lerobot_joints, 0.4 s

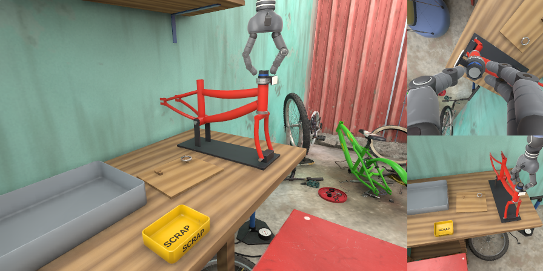R joints 124 35 -119 116 -71 21 157, 687 -177 1128, 0 -1 -100, 99 17 0, 41, tips 0 -33 177, 15 31 178, -15 31 178. Torso joints 744. Base. Camera 586 673 1169, 35 -88 -32, -93 -35 -4
{"j1.pos": 124.2, "j2.pos": 35.3, "j3.pos": -119.4, "j4.pos": 115.9, "j5.pos": -71.2, "j6.pos": 20.7, "j7.pos": 157.3, "grip.pos": 27, "thumb_x.pos": 0.0, "thumb_y.pos": -33.0, "thumb_z.pos": 176.6, "index_x.pos": 15.2, "index_y.pos": 30.9, "index_z.pos": 178.1, "middle_x.pos": -15.2, "middle_y.pos": 30.9, "middle_z.pos": 178.1, "t1.pos": 743.7, "forward.pos": 0.0, "left.pos": 0.0, "turn_left.pos": 0.0}

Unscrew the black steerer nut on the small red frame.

{"j1.pos": 124.2, "j2.pos": 35.3, "j3.pos": -119.5, "j4.pos": 115.8, "j5.pos": -71.2, "j6.pos": 20.7, "j7.pos": 157.1, "grip.pos": 8, "thumb_x.pos": 0.0, "thumb_y.pos": -16.9, "thumb_z.pos": 172.2, "index_x.pos": 15.2, "index_y.pos": 18.1, "index_z.pos": 175.3, "middle_x.pos": -15.2, "middle_y.pos": 17.8, "middle_z.pos": 175.3, "t1.pos": 743.7, "forward.pos": 0.1, "left.pos": 0.1, "turn_left.pos": 0.0}
